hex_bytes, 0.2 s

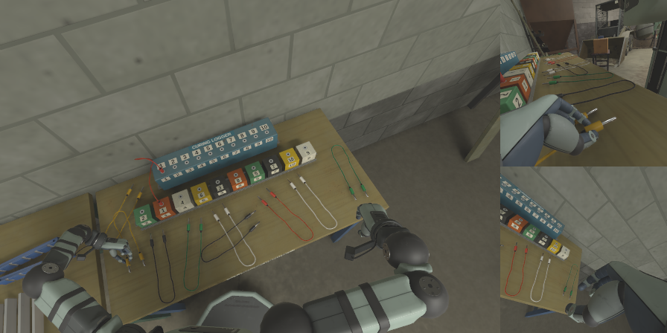R 238 680 178, 0 100 0, 5 0 100, 15, tips 13 20 104, 12 59 106, 5 36 62, -8 34 55. L -566 1082 153, 26 75 -61, -93 1 -38, 2, tips 14 -29 103, 13 -50 104, 6 -37 53, -8 -35 47. Base. Camera 1915, -6 89 46, 100 6 0

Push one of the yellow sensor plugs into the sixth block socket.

800800800800800800CF880080080080080080080080080080080080090F8046C7800800800FFF7F78498217F47C081D800800800800800800800800800
